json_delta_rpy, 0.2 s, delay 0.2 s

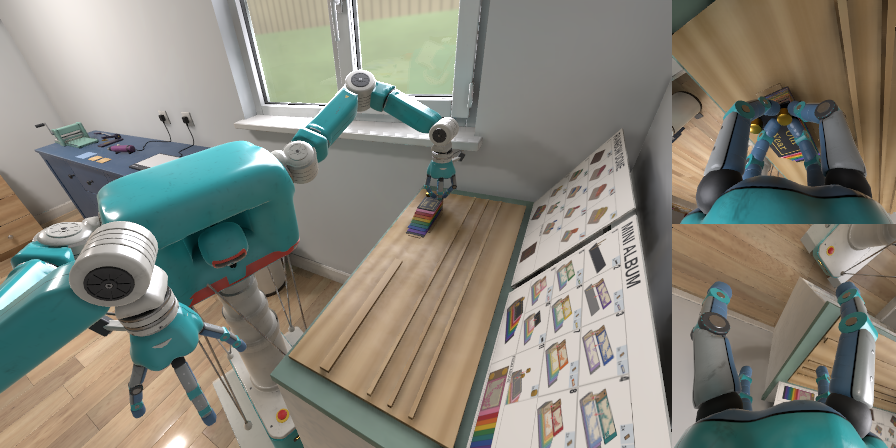R 456 -163 208, -1 -1 -100, 0 100 -1, 126, tips 0 -73 123, 72 0 123, 0 72 123, -72 0 123. L 245 664 67, -1 0 -100, 77 64 -1, 16, tips 0 15 122, 15 0 122, 0 -15 122, -15 0 122. Base. Camera 814 -109 611, -70 44 -56, 60 79 -13

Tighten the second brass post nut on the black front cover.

{"left": {"position": {"x": -0.2, "y": -0.3, "z": 1.3}, "rotation": {"roll": 0.0, "pitch": 0.1, "yaw": 7.0}, "grip": 0.14}}
